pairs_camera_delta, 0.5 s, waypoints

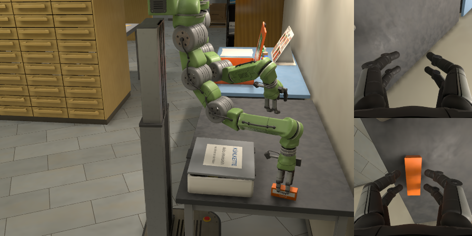R 437 273 1560, 3 91 40, 41 -38 83, 49, tips 18 -33 146, 18 32 146, -18 32 146, -18 -32 146. L 466 -63 1772, 40 57 72, 52 -79 33, 56, tips 18 36 147, 18 -36 146, -18 -36 146, -18 36 146. Base. Camera 939, -3 -92 -40

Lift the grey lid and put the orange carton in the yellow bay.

R: position x=+1 y=+17 z=+7 rotation rx=-0.2 ry=+0.1 rz=-0.3 grip=-32 thumb thumb_x=+0 thumb_y=+11 thumb_z=+0 index index_x=+0 index_y=-11 index_z=+0 middle middle_x=+0 middle_y=-11 middle_z=+0 ring ring_x=+0 ring_y=+11 ring_z=+0 | L: position x=+0 y=+0 z=+0 grip=+1 thumb thumb_x=+0 thumb_y=+0 thumb_z=+0 index index_x=+0 index_y=+0 index_z=+0 middle middle_x=+0 middle_y=+0 middle_z=+0 ring ring_x=+0 ring_y=+0 ring_z=+0 | base forward=+0 left=+0 turn_left=+0.0
